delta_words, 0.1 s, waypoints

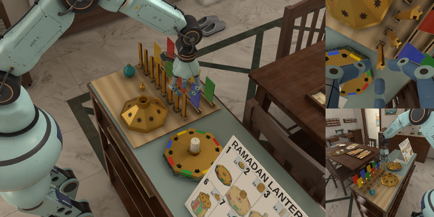R 71 888 901, -1 100 -1, 86 1 50, 31, tips 0 -24 147, 20 11 147, -20 12 147. Base. Camera 1052, -1 74 67, 100 1 0

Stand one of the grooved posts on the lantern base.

R right 1 down 10 open 1t500500500i500500500m500500500 B500500500
